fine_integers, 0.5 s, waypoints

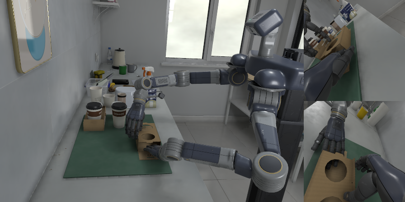R 573 101 73, 0 1 -100, 12 99 1, 72, tips 15 3 125, 20 90 125, 4 90 125, -12 90 122, -27 90 109. L 453 209 -25, 9 -19 -98, -39 90 -21, 30, tips 55 -104 74, 27 -145 96, 4 -153 102, -18 -147 95, -40 -123 85. Base. Camera 436 1084 584, 8 -94 -33, -99 -10 6
57273,10111,7278,1809,31345,210,7177,1472,326,12467,2019,8986,12545,402,9021,12509,-1243,9020,12179,-2732,8986,10895,45253,20931,-2466,-6287,30122,-3249,3010,5542,-10378,7408,2742,-14461,9591,420,-15314,10210,-1814,-14742,9473,-3982,-12255,8489,0,0,0

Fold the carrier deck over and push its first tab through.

57486,10045,9271,3711,31199,246,4848,1489,1486,12473,2078,7719,12556,404,7800,12569,-1243,7813,12183,-2715,7988,10905,45847,23138,-1067,-5032,30629,-2654,2392,5617,-10419,7418,2728,-14548,9505,135,-14055,11397,-1795,-14765,9462,-3936,-12282,8563,-2,8,2
